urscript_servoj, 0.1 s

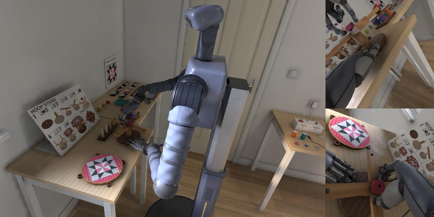R joints 31 48 -57 116 44 -55 11, 443 -123 974, 1 0 -100, 68 73 0, 48, tips 13 15 124, 24 78 125, 7 80 125, -9 40 62, -22 39 56. L joints 2 25 -66 99 -31 -31 53, 332 -38 824, 25 -21 -95, -72 61 -32, 29, tips 56 -104 74, 27 -143 98, 4 -153 102, -18 -145 98, -40 -124 84. Torso joints 871. Base. Camera 22 831 1650, 19 -86 -48, -96 -26 8
servoj([0.5329, 0.8371, -0.9981, 2.0265, 0.7606, -0.9541, 0.1973]) # right
rq_move(126) # right
set_thumb([0.013, 0.015, 0.124]) # right
set_index([0.024, 0.078, 0.125]) # right
set_middle([0.007, 0.080, 0.125]) # right
set_ring([-0.009, 0.040, 0.062]) # right
set_little([-0.022, 0.039, 0.056]) # right
servoj([0.0379, 0.4294, -1.1529, 1.7206, -0.5350, -0.5417, 0.9203]) # left
rq_move(177) # left
set_thumb([0.056, -0.104, 0.074]) # left
set_index([0.027, -0.143, 0.098]) # left
set_middle([0.004, -0.153, 0.102]) # left
set_ring([-0.018, -0.145, 0.098]) # left
set_little([-0.040, -0.124, 0.084]) # left
set_torso([0.871])
set_base([0.000, 0.000, 0.0000])

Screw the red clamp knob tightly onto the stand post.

servoj([0.6575, 0.8571, -1.0813, 1.9214, 1.1222, -0.8931, -0.2739]) # right
rq_move(163) # right
set_thumb([0.015, 0.022, 0.124]) # right
set_index([0.023, 0.073, 0.125]) # right
set_middle([0.007, 0.075, 0.125]) # right
set_ring([-0.010, 0.040, 0.066]) # right
set_little([-0.021, 0.039, 0.060]) # right
servoj([0.0638, 0.4294, -1.1762, 1.7084, -0.4724, -0.5829, 0.8985]) # left
rq_move(216) # left
set_index([0.028, -0.143, 0.096]) # left
set_middle([0.002, -0.139, 0.116]) # left
set_ring([-0.018, -0.144, 0.099]) # left
set_little([-0.040, -0.125, 0.084]) # left
set_base([0.000, 0.000, 0.0004])
